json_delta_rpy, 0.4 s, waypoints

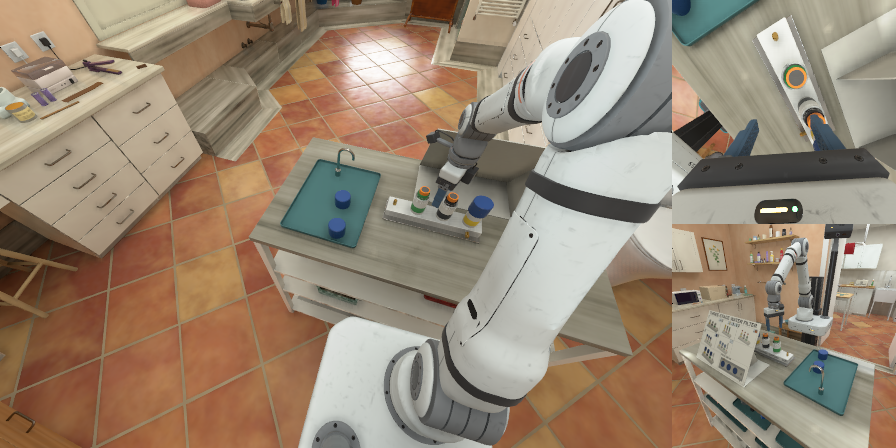R 536 1 1026, -1 0 -100, 91 -42 0, 74. Camera -6 169 1551, 56 15 -81, 26 -96 0

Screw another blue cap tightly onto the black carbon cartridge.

{"arm": {"position": {"x": -30.8, "y": 98.2, "z": -13.1}, "rotation": {"roll": 0.5, "pitch": -0.2, "yaw": 52.1}}}
